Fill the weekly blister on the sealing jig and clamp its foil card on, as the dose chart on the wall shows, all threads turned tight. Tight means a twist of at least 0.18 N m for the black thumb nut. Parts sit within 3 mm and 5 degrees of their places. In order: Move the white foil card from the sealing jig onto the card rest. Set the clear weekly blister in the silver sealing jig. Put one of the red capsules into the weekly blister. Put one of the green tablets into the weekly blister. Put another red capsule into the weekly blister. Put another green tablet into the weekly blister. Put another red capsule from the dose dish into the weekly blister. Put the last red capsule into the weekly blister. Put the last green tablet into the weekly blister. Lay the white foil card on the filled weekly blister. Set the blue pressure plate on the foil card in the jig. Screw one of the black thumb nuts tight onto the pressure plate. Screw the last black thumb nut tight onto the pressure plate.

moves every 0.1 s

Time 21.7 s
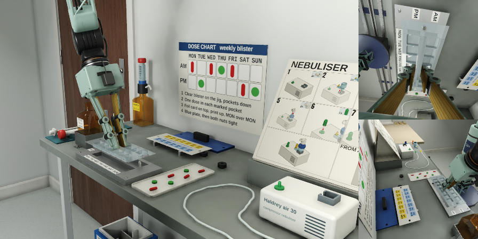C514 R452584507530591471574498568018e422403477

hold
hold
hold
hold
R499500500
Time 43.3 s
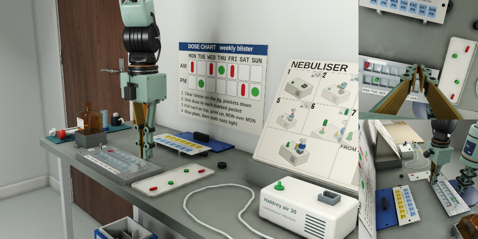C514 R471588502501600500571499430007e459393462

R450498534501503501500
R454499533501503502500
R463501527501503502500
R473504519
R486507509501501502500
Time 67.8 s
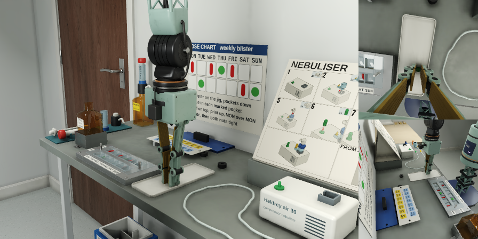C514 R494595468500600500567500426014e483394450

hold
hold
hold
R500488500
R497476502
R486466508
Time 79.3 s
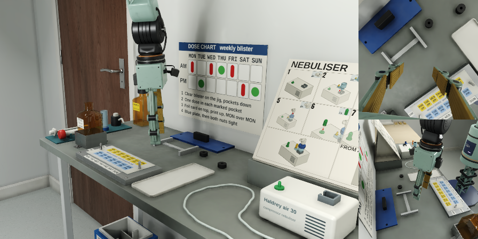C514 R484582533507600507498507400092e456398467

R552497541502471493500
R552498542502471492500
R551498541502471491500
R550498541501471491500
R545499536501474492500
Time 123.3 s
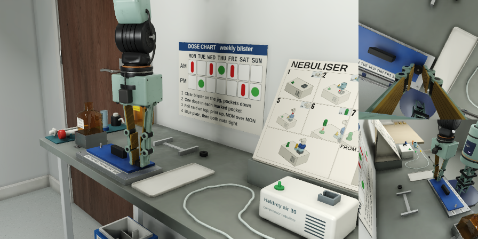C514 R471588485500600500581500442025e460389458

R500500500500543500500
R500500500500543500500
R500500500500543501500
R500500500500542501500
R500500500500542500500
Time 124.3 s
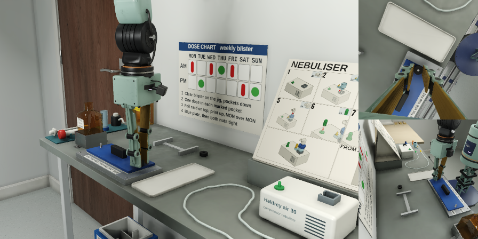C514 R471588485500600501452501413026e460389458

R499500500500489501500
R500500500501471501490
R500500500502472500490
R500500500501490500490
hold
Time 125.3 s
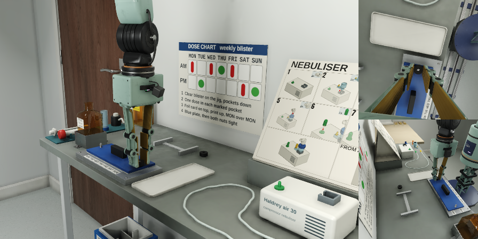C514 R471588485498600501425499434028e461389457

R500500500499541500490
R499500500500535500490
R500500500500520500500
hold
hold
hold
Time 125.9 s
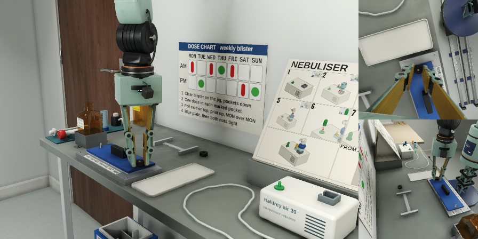C514 R471588486499600501405500468026e461389458

hold
R500500500500510500500
R500500500500519501500
R500500500500525501500
R499500500499524501500
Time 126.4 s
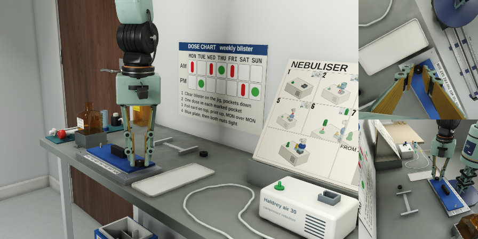C514 R471588486499600501400499492027e461389457

R499500500500516500500
R499500499500507500500
hold
hold
R500500500500500500500
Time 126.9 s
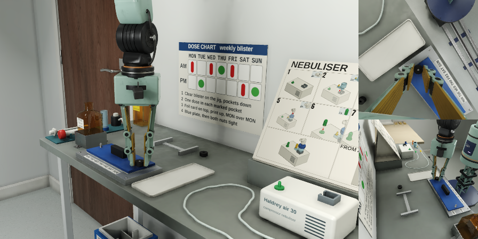C514 R471588486499600501400499501027e461389457

hold
hold
hold
hold
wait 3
R500500500500500500513
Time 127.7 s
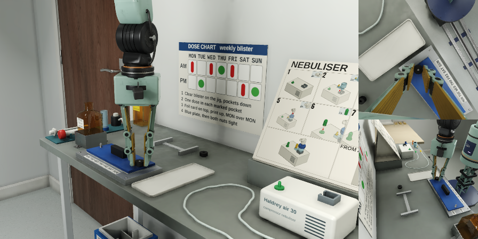C514 R471588486499600502400499501027e461389457

hold
hold
hold
R500498500500499500500
R501490500499496500500
R502483501499490500500
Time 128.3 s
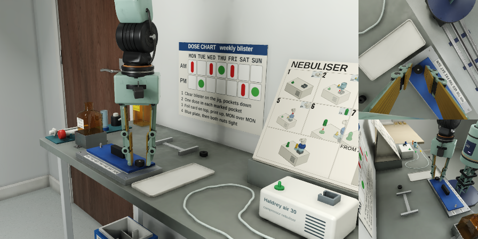C514 R471586486499600501400499499040e460388457

R506481504500478500500
R511485509500467500506
R516493512500461500500
R518498514500460500500
R519502514501460499500
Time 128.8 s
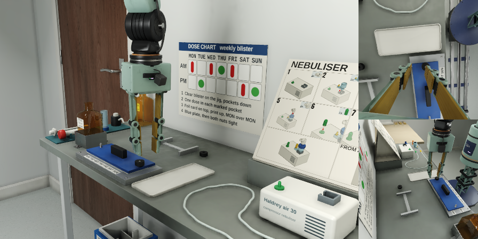C514 R477580490498600501416499446046e462385453

R519503515501459499500
R519503515501459499500
R519503515501460499500
R519502515501460499500
R519502515501460499500
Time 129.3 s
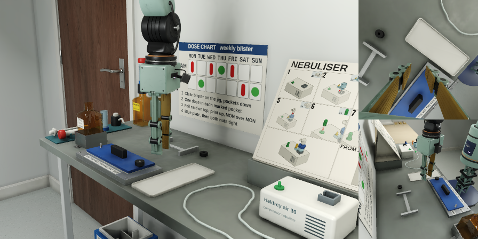C514 R487581498498600500474500403046e468389455

R519503515501460499500
R519503514501459499500
R519503515501459499500
R519503515501460499500
R519503515502460499500
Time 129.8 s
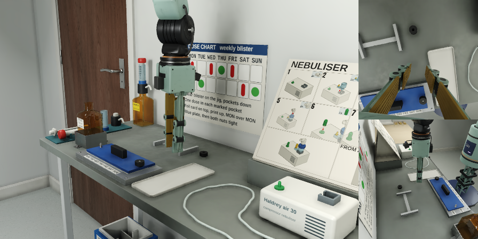C514 R496583505498600500539501408046e473394456

R519503515502459499500
R519502515502459499500
R519502515501460499500
R518503514501460499500
R519503515501460499500
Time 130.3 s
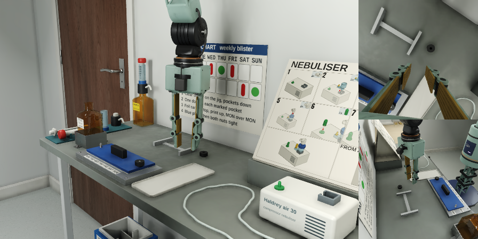C514 R505584513498600500591502458046e478400458

R519503515501459499500
R519503515502460499500
R519503515502460499500
R519502515502460499500
R517503514501461499500
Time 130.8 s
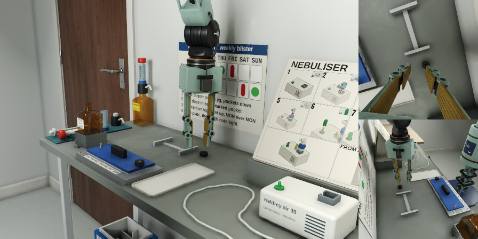C514 R516585521498600500593502536046e482406460

R515505512501465499500
R510507508501475499500
R505508504501485499500
R501506500501494499500
hold
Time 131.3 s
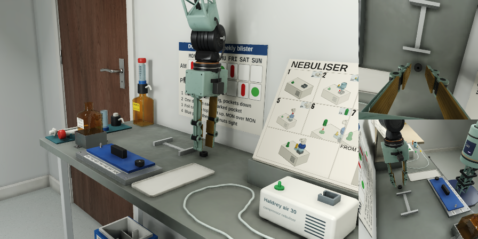C514 R521589525498600500572501570046e485411462

R500499500
hold
hold
R499501499500500500493
R499507500
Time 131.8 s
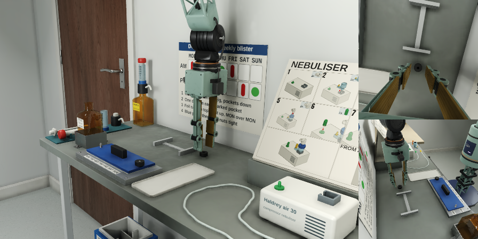C514 R520589525499600501572500569046e485411462

R499513500
R500515500
R500512500
R500506500
hold
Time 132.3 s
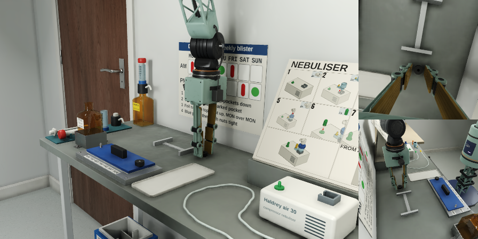C514 R520595525499600500572501570039e486415464

R500500500
R500500500500500499482
hold
R500500500500500500500
hold
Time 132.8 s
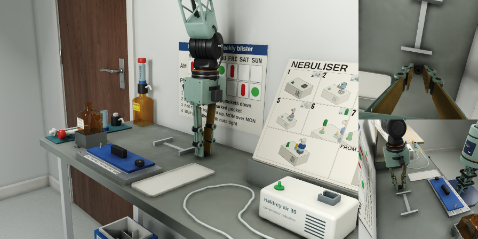C514 R520595525499600501572500569029e485415464

hold
hold
R500500500500500500495
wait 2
R499492500500495500500
R496484500500489500500
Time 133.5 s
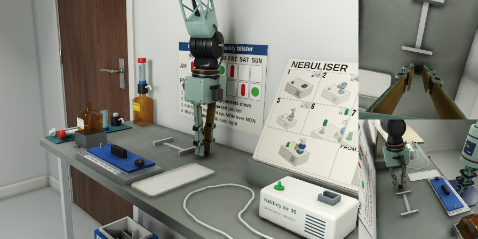C514 R520593525499600501569500573026e485414464

R481480500500479500500
R465483501500471500500
R447488502500465499500
R437490503500462500500
R432493503499461500500
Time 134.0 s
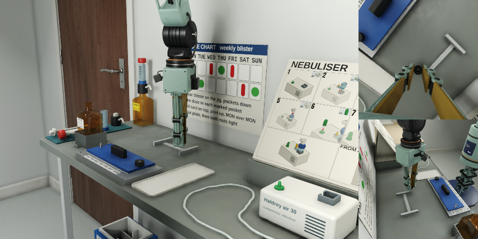C514 R500586525500600502525498597026e472404464

R432493502499460501500
R433493502499461501500
R433493502500461502500
R433493502500461502500
R433493501499461502500
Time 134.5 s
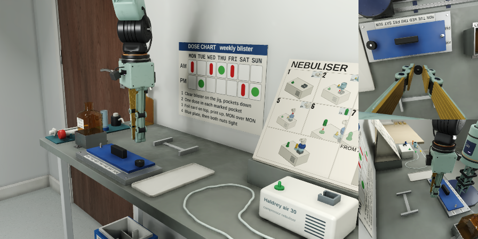C514 R462582526501600502449499586026e449396467

R433493502499462501500
R436493503499463501500
R445495502500467501500
R457498501500472502500
R475504501500481502500
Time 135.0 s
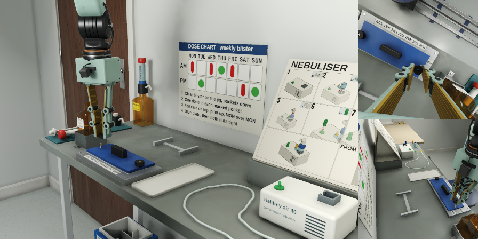C514 R434579527501600501410500543026e428392469

R491508501499489502500
R500508501
hold
R500500500
R500500500501500500500
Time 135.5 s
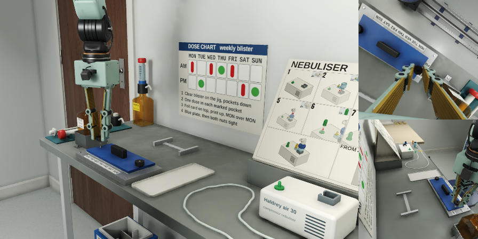C514 R433582527499600501407499537026e427394470

hold
hold
hold
R500502500
R499503500
R499505500
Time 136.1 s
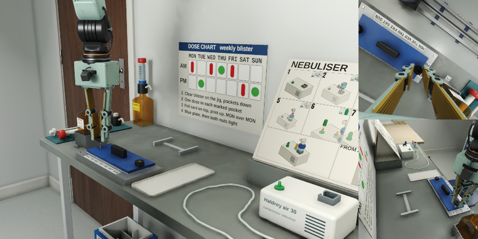C514 R433582527499600501407499537026e427394470

R500504500
R500505500
R500505500
R500505500
R500505500
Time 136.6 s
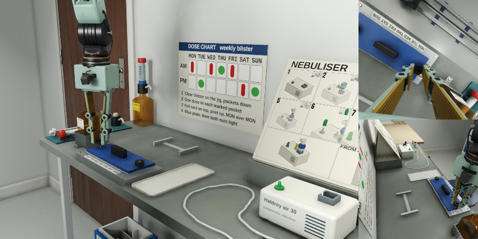C514 R433585527499600501407499537026e427396472

R500505500
R500505500
hold
R500500500
hold
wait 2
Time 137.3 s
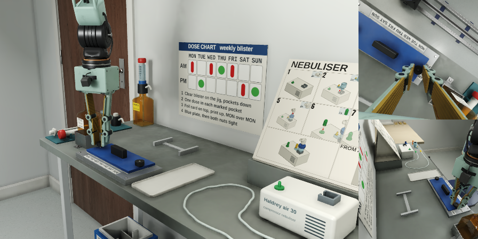C514 R433586527499600501407499537026e428397472

hold
hold
R499500500500517500500
R499500500500534500500
R499500500500542500500
R499500500499542501500
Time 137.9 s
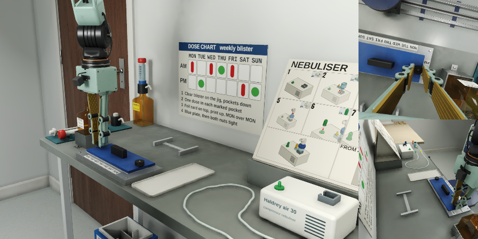C514 R433586527500600501434499575026e427397472

R499500501499542501500
R500500501499543501500
R499500500500542500500
R499500500500542500500
R499500501500542500500
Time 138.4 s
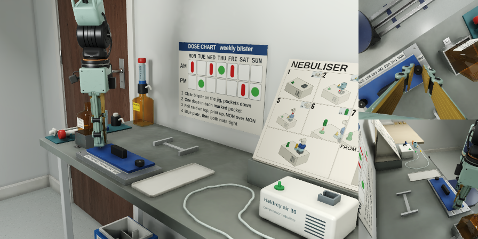C514 R433586527500600501504499600026e427397472

R500500501500543501500
R500500501500543501500
R500500501500542501500
R500500501500542501500
R500500501500542501500
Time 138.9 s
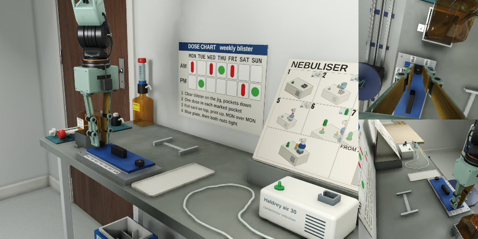C514 R433587527500600501573500569026e427397473

R500500501500542501500
R500500501500542500500
R500500501499543501500
R500500501500543501500
R500500500500542501500
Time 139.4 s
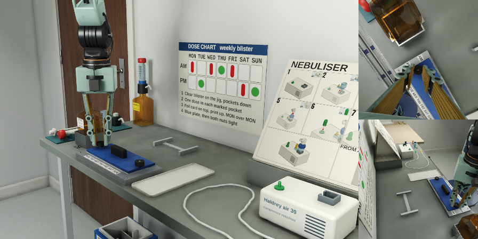C514 R433587527500600501600500499026e427397473

R500500500500542500500
R500500500500542501500
R500500500500542501500
R500500500500542501500
R500500500500543501500
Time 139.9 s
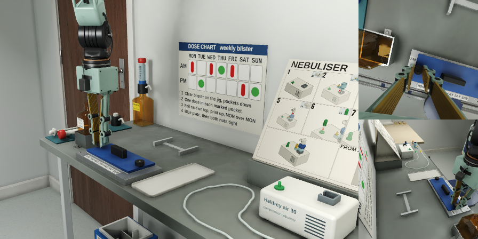C514 R433587527500600501577501436026e427397473

R500500500500543501500
R500500500500542501500
R500500500500542501500
R500500500500542500500
R500500500500542501500
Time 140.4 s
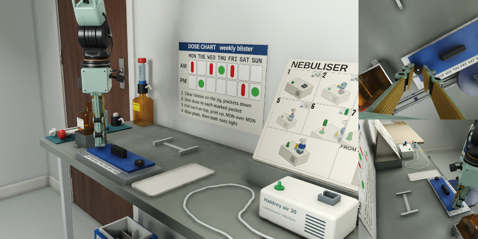C514 R433587527500600501503501400026e427397473

R500500500500542501500
R500500500500543501500
R500500500500543500500
R500500500500542500500
R499500500500542500500
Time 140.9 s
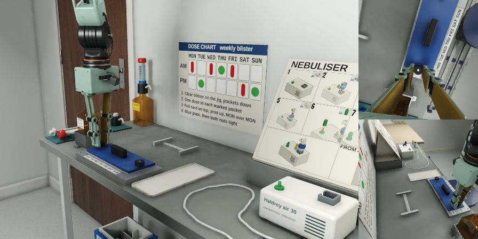C514 R433587527500600501433500426026e428397472

R499500500500537500510
R500500500500522501509
hold
hold
R499500500500494500500
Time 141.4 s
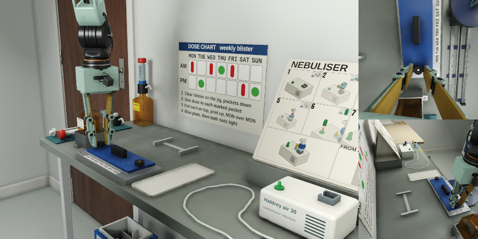C514 R433587527499600501416500446035e428397472

R500500500500480500500
R500500500500465500500
R500501500500458500500
R499500500500458499500
R500500500500458499500
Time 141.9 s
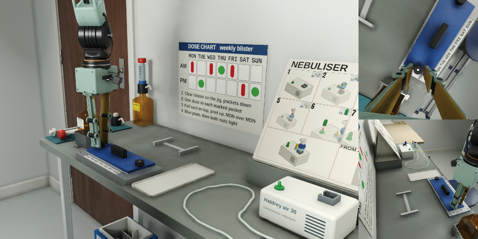C514 R433587527500600501464500407035e427397473

R500500500500458500500
R500500500500458500500
R500500501500458500500
R500500500501457500500
R500501500501458500500
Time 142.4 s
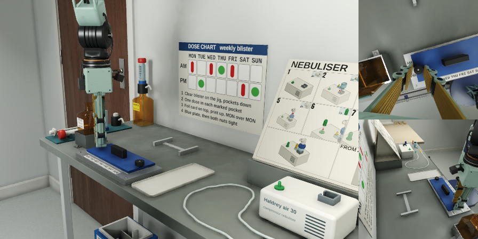C514 R433587527499600501539501408035e428397473

R500500500500458500500
R499499501500458499500
R500500500500458499500
R500500499500458500500
R500500500500458500500
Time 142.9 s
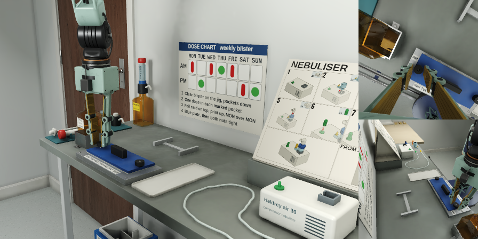C514 R433587527499600500592501460035e427397473

R500500501500457500500
R500500500501458500500
R501500500501458500500
R500500500500458499500
R499500500500458499500
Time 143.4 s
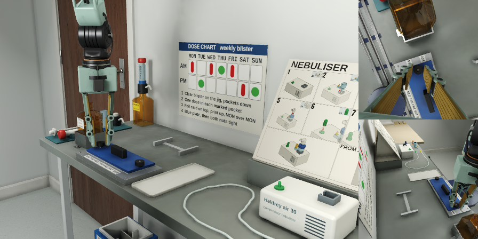C514 R433587527500600501594500535035e428397473

R500501500500458500500
R501500500500458500500
R500500500500458500500
R499500500501458500500
R500500500501458500500
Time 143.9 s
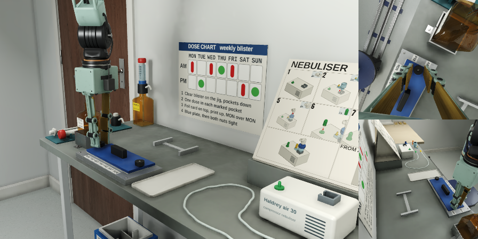C514 R433587527499600501543500590035e427398473

R500500500500458499500
R500500500500458499500
R500500500500458500500
R501500500500458500500
R500500500500458500500
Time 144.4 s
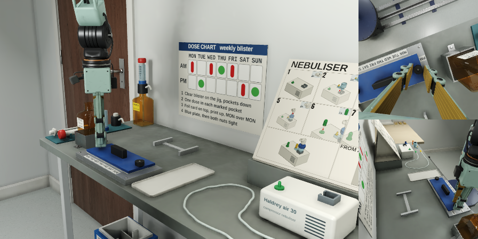C514 R433587527499600500476500597035e427398473

R499500500501465500500
R500500500501481500500
hold
hold
hold
R500500500500501500487
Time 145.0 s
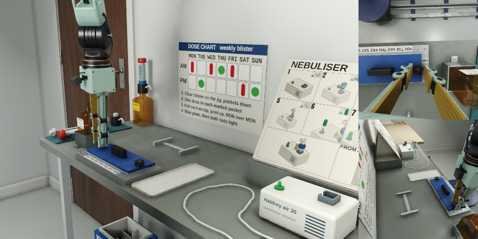C514 R433587527499600501446499584035e427397473

R500500500
hold
hold
hold
hold
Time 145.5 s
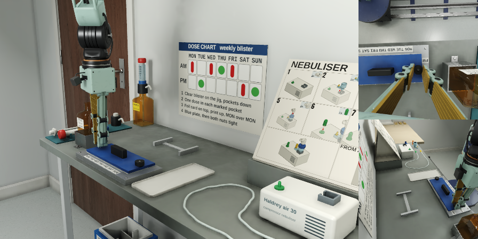C514 R433587527499600501447499585026e427397473

R500500500500507500494
R500500500500523500500
R500500500499537500500
R500500500499542501500
R500500500500542501500
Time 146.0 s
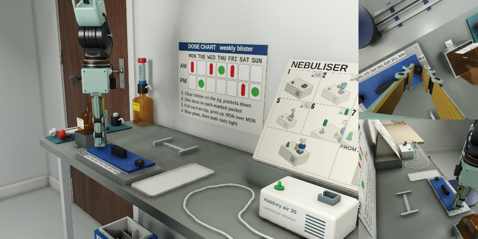C514 R433587527499600501496499600026e427398473

R500500500500542500500
R500500500499543500500
R500500500500543500500
R500500500500542501500
R500500500500542501500
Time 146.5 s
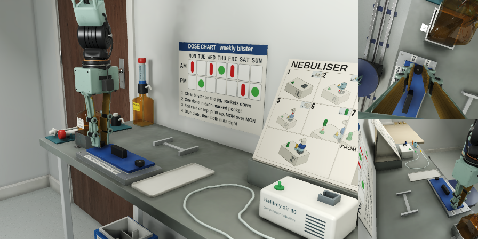C514 R433587527499600501561500579026e428397473

R500500500499542500500
R500500500500542500500
R500500500500542501500
R500500500500543501500
R500500500500542501500
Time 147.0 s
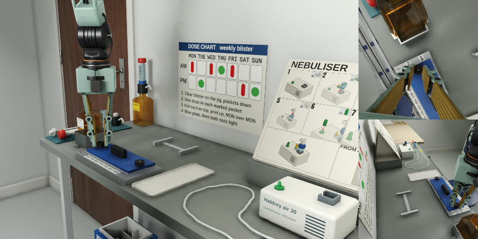C514 R433587527500600501600500507026e427397473

R500500500499542501500
R500500500499542501500
R500500500500543501500
R500500500501543500500
R500500500500542500500
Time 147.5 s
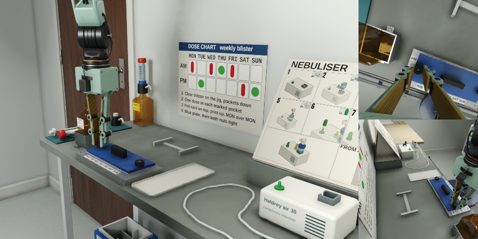C514 R433587527500600501582500442026e427398473

R500500500500542501500
R500500500500542501500
R500500500500542500500
R500500500500542500500
R500500500500543501500
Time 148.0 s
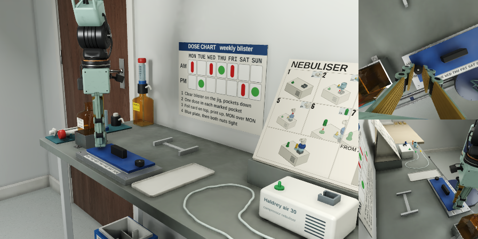C514 R433587527500600501512501401025e427398473

R500500500500543501500
R500500500500542501500
R500500500499542500500
R500500500499542500500
R500500500500542501500
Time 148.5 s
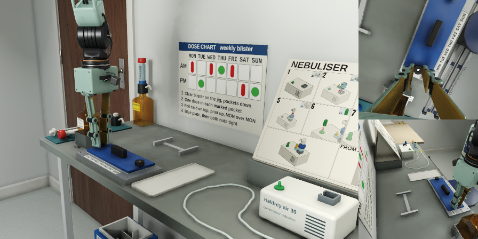C514 R433587527500600500439500420026e427398473

R500500500500542501500
R500500500500543501500
R500500500499534500510
R500500500500517500509
hold
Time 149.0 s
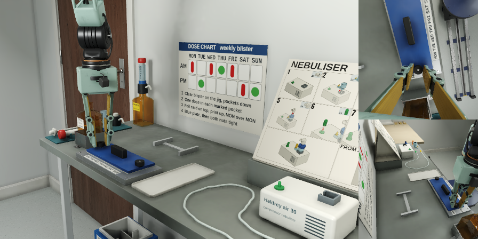C514 R433587527500600501407500463036e427398473

hold
R500500500500490500500
R500500500500474500500
R500500500500462500500
R500500500500458500500
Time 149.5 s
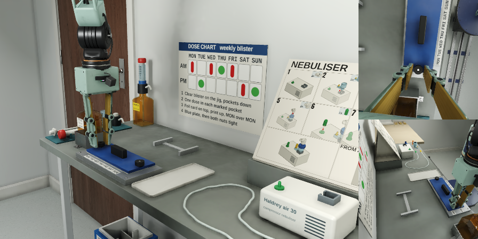C514 R433587527500600501428500430035e427398473

R500500500500458500500
R500500500500458500500
R500500500500458500500
R500500500500458500500
R500500500501458500500
